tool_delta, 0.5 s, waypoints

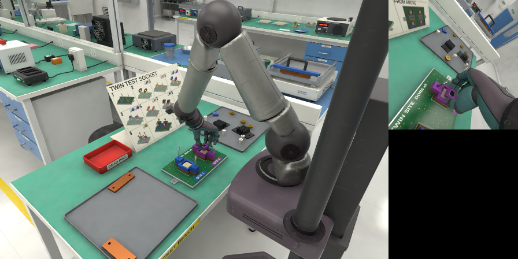R 46 609 864, 7 100 -6, 61 0 79, 24, tips 15 28 124, 21 68 125, 5 67 125, -12 64 122, -28 66 109. Base. Camera 680, 1 53 85, 100 -1 0

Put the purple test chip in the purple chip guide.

R501502500500500500485t501514496i500492498m500494498r500500500l500501500
